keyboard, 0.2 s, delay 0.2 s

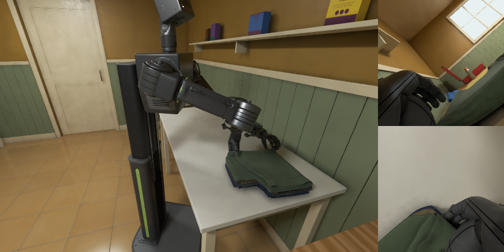R 236 500 751, 11 74 -66, -12 67 73, 43, tips 13 11 104, 18 67 105, 3 67 105, -11 67 102, -23 69 92. L 441 500 786, 13 66 -74, -11 75 65, 43, tips 12 -12 103, 18 -67 105, 3 -67 105, -10 -67 102, -23 -69 92. Base. Camera 575, 0 41 91, 100 1 0

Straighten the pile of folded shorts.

R> a1 w3 x1 L> r1 w2 z12 thumb 1 0 0
